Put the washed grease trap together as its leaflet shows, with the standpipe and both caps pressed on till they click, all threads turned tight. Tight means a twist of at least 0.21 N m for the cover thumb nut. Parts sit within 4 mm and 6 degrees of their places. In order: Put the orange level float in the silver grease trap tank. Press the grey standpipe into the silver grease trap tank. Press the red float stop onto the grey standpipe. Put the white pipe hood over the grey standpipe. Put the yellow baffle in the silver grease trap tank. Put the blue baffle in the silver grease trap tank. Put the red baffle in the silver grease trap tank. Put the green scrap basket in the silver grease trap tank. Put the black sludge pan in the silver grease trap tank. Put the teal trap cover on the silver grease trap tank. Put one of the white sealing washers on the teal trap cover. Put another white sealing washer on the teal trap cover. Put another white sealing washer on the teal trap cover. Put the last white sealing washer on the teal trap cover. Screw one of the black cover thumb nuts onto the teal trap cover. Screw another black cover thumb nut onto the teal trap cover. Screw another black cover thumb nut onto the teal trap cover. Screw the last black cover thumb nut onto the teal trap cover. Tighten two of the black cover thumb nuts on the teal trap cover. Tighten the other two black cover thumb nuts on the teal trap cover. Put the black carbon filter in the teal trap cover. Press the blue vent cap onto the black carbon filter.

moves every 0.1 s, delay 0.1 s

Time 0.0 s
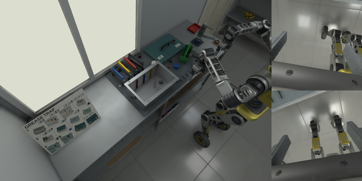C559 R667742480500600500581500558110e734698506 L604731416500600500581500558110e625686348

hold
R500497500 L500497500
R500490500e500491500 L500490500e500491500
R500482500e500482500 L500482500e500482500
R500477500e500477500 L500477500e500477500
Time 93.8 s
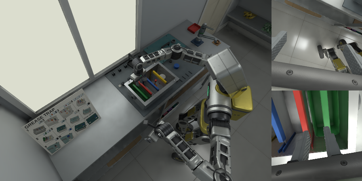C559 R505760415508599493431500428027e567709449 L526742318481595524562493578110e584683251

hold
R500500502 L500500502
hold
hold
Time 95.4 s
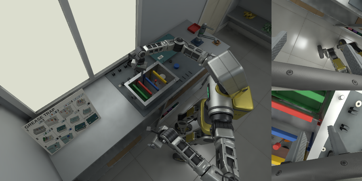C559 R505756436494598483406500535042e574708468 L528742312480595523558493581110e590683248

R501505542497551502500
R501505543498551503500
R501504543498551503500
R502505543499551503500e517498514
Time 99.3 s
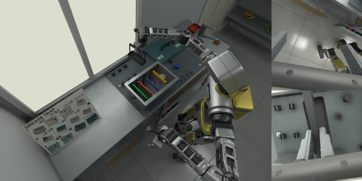C559 R502736483477595521567500574013e585699479 L528742312479595523558493581110e590683249

R518478452500503500500
R519489449500503500500
R519497447500503500500
R519503446499503499500e494495493
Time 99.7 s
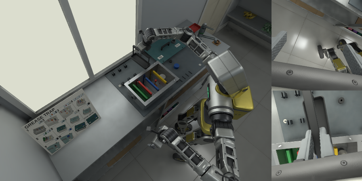C559 R510726463477595522570500572013e586694478 L528742312479595523558493581110e590683248

R519506446499503499500
R519506446500503500500
R519507447500502500500e488492485
R518511449499502500500e488489483
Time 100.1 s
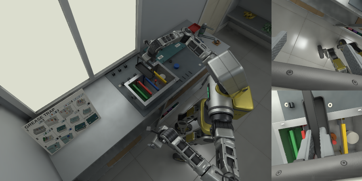C559 R518728440479595523573500568013e582693474 L528742312479595523558493581110e590683248

R517514456499503500500e488493483
R510510473
R503504490
hold
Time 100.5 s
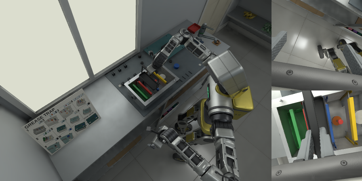C559 R525732422479595524575500566013e577690468 L528742312480595523558493581110e590683248

R500500500
hold
hold
R500502501
R500505501500500499500
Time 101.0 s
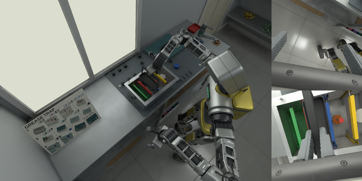C559 R525732421479595523575500566013e577690467 L528742312479595523558493581110e590683248

R500510501
R500515500
R500518500
R500520500
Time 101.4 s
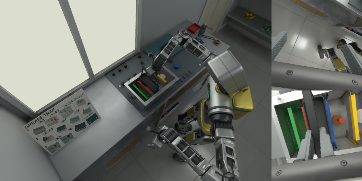C559 R525737422480595523575500566013e577692468 L528742312479595523558493581110e590683248

R500528500
R500537500
R501542500
R500542500e498516501
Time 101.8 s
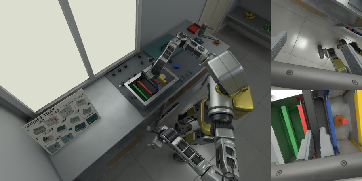C559 R525749422480595523575500566013e576698469 L528742312479595523558493581110e590683248

R500541500
R500539500
R501533500
R500523500
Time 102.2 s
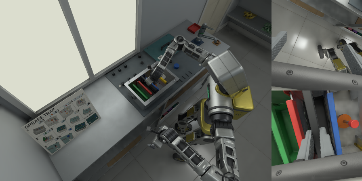C559 R525767422480595523575500566013e575706469 L528742312479595523558493581110e590683248

R500511500
R500504500
hold
hold
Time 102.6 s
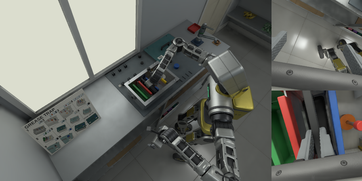C559 R525772422480595523575500566013e575709469 L528742312479595523558493581110e590683248

R501502500500500500514
R501497501
R501477508500498500500
R500456517499495499515
R502459533498490498500e525479525
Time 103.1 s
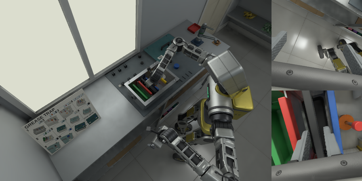C559 R525769423480595523574500567027e576707470 L528742312480595523558493581110e590683248

R503473548497485497500
R505486556497482497500
R507494558497482496500
R509498558498481495500
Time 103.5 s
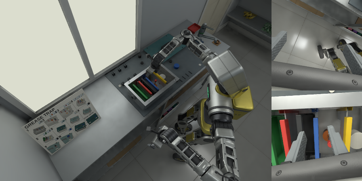C559 R526756442480597515560500580042e590702483 L528742312479595523558493581110e590683248

R511499558498481496500
R513499558498481496500e535501516
R515499558499481495500
R516498557500480495500
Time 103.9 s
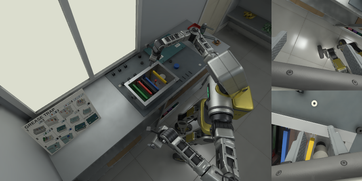C559 R531755467483598506535501594042e606704492 L528742312479595523558493581110e590683248

R519499557500480495500
R521499557500481495500
R523499556500481495500
R524499555500480495500
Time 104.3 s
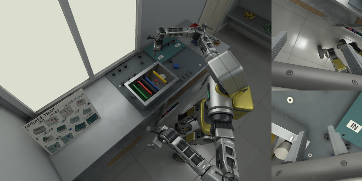C559 R539754492489599501507500600042e617706496 L528742312479595523558493581110e590683248

R526499555501480495500
R528499555502481495500e507497501
R530498554502481495500
R530497553502481495500
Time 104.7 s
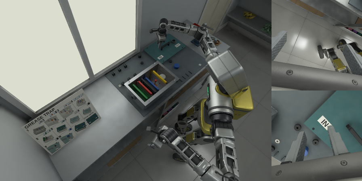C559 R550754516497600499479500598042e621706497 L528742312479595523558493581110e590683248

R532498552503481495500
R533499552503480495500
R535500551503481495500
R534504547503482496500
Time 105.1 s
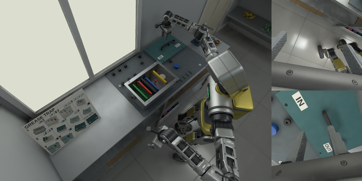C559 R564753539504600502452500588042e621706496 L528742312479595523558493581110e590683248

R531508542504484497500
R519507526503490498500
R506503510
R499500502
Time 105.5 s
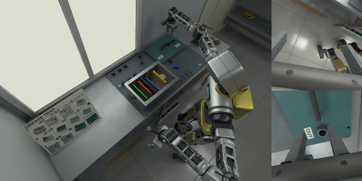C559 R577755555507600506435500576042e618706496 L528742313479595523558493581110e590683248

R499500500501499500500
hold
hold
R497518498
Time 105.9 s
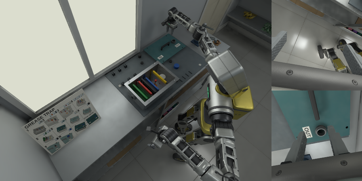C559 R577756556507599507434500575042e618706496 L528742312479595523558493581110e590683248

R495536496
R494544495
R494543494e498510500
R494542493500499500500
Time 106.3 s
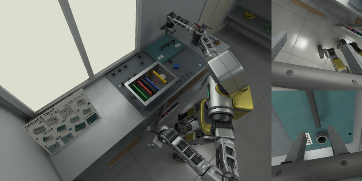C559 R576768554508599507434500575042e619710496 L528742312479595523558493581110e590683248

R494541494
R497539497
R499532500
R500519501
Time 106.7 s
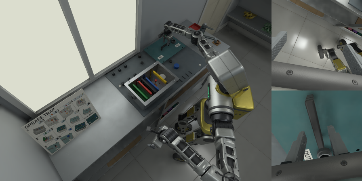C559 R573786552508599507433500574042e616716495 L528742312479595523558493581110e590682248

R500507500
hold
hold
hold
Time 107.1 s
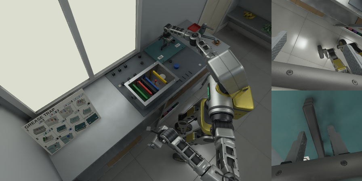C559 R574791552508599507433500574042e614719494 L528742312479595523558493581110e590682248

R500500500500500500465
hold
hold
hold
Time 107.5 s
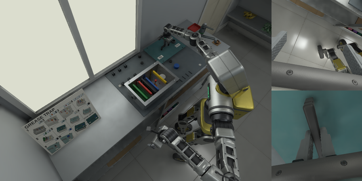C559 R574791552508599507433500574016e614718494 L528742312479595523558493581110e590682248

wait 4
R500478499
R499455497
R496438491
R493431482
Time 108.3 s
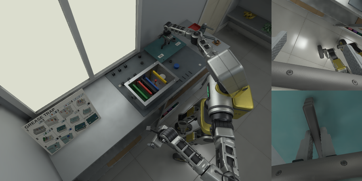C559 R573783552509599507433500574016e617715496 L528742313480595523558493581110e590682248

R489435471
R487443461
R484454452
R481463445e506491500 Le500500501
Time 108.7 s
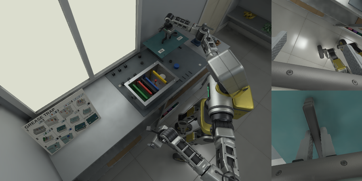C559 R570757540508599508433500575016e626708497 L528742313479595523558493581110e590682248

R479473440
R479479437
R478486435
R477491435
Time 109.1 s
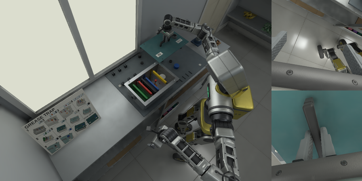C559 R562746516508599508434500575016e627705497 L528742313480595523558493581110e590682249

R478494434499499500500e478493496
R478496434e475493495
R478496434e468493492
R478497433e466493490
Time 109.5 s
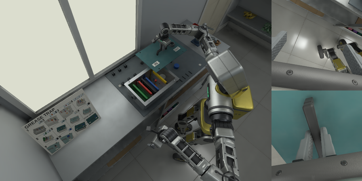C559 R552745489508599507434500575016e618703496 L528742313480595523558493581110e590682249

R477497434e461493486
R477497433499500500500e458492482
R478497433e457492478
R479497435e457493474
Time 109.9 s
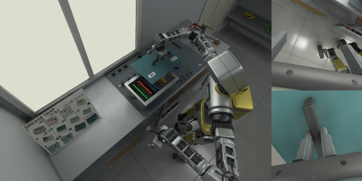C559 R543745461508599507434500575016e602701490 L528742313480595523558493581110e590682249

R480497440e460494472
R482498447e465495472
R486502457e473497476
R490507467e480501481
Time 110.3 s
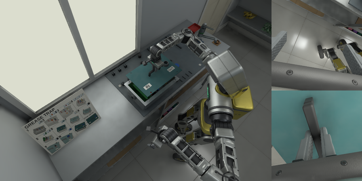C559 R535745436508599507434500575016e585698479 L528742312479595523558493581110e590682249

R494505481e488501488
R498500493
hold
hold
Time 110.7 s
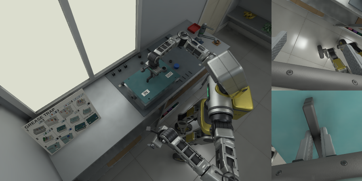C559 R532748427508599507434500575016e580699473 L528742312480595523558493581110e590682249

hold
hold
R500496498
hold
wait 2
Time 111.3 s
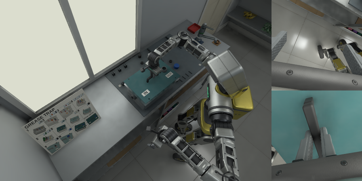C559 R532748427508599506434500575016e579699473 L528742312479595523558493581110e590682249

R501498500501500500500
R502501500
R502504499
R501505499
R500507500
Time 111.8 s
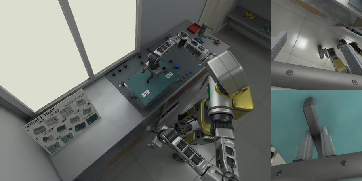C559 R532750427508599507434500575016e579699473 L528742312480595523558493581110e590682249

R501507500
R501504500
hold
hold
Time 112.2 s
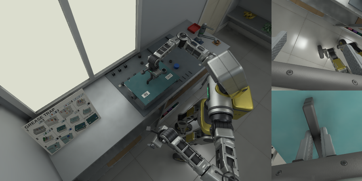C559 R532754427508599507434500575016e579701474 L528742313480595523558493581110e590682249

hold
R500502499
R500508499
R501506500
hold
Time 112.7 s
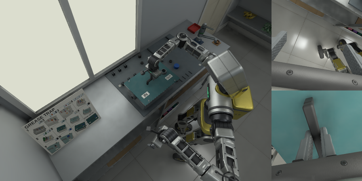C559 R532756427508599507434500575016e579703474 L528742312479595523558493581110e590682249

hold
hold
R500500500500500500518
hold
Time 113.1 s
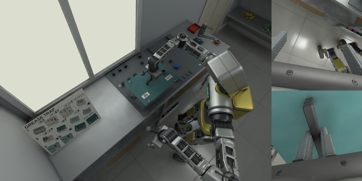C559 R532757427508599507434500575016e579703474 L528742312480595523558493581110e590682249

hold
hold
R502489501500501500500
R506468503500502500500
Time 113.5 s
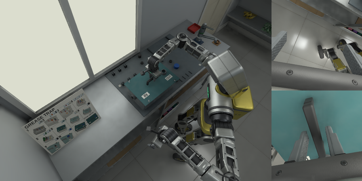C559 R532757427508599507434500575034e579703474 L528742312479595523558493581110e590682249

R519465513499505501500e518484515
R537482527499511502497e537491531
R549499536498515502500
R553508538498516502500
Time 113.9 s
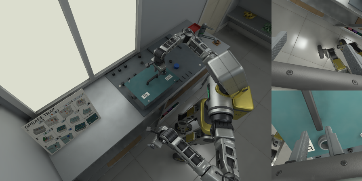C559 R543746435506600505443499582031e588698481 L528742312480595523559493581110e590682249

R553512538498516502500
R553516537499516502500
R551523536499515502500
R547532533499514502500
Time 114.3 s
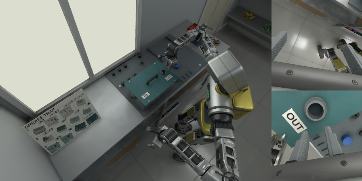C559 R566752451502600502464499593031e616704495 L528742312480595523559493581110e590682249

R538543528499512501500
R528553521500509501500
R517558513500505500500
R508557506500502500500
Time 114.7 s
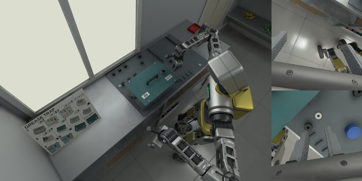C559 R581772462500600500480500598031e642710497 L528742312479595523558493581110e590682249

R502552502
R500545500
R500533500
R500516500
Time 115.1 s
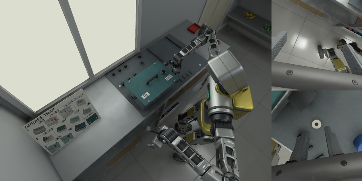C559 R582793463500600500481500598031e640712497 L528742312479595523558493581110e590682249

hold
hold
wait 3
R499500501
hold
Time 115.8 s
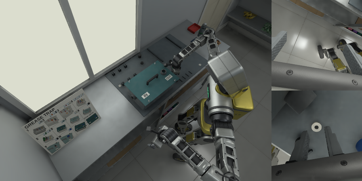C559 R582795463500600500481500598031e639713497 L528742312479595523558493581110e590682249

R500500500
hold
hold
R500513499
R500525499
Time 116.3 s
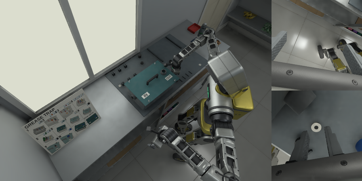C559 R582796463500600500481500598031e639713497 L528742312479595523558493581110e590682249

R500520499
hold
R500501500
R500500500500500500486
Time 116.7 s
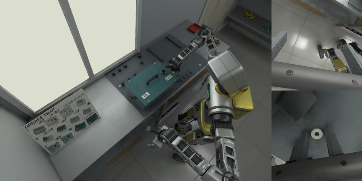C559 R582803463500600500481500598031e636715497 L528742312479595523558493581110e590682249

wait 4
R500500500500500500495
hold
hold
R500475500
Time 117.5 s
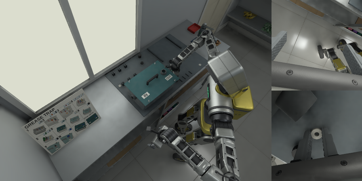C559 R582803463500600500481500598020e636715497 L528742312479595523558493581110e590682249

R500448500
R500436500
R499434498
R495435492
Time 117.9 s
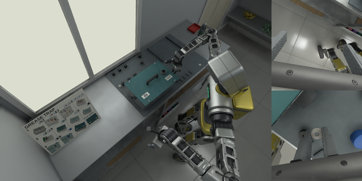C559 R582781463500600500481500598020e642711497 L528742312479595523558493581110e590682249

R490438485
R481446473e461490502 Le500500500
R472456462
R466468455
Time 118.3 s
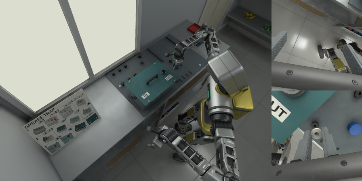C559 R575756454500600500481500598020e636709498 L528742312479595523558493581110e590682249

R463481449
R461491447
R461497446e434486470
R460501445e439488464
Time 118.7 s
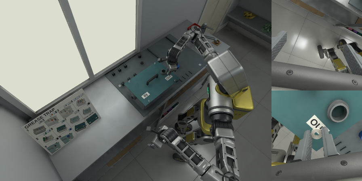C559 R559749432501600501481500598020e605702492 L528742312479595523558493581110e590682249

R460503445e444493459
R460504446e449497454
R460504447e456498452
R462504448
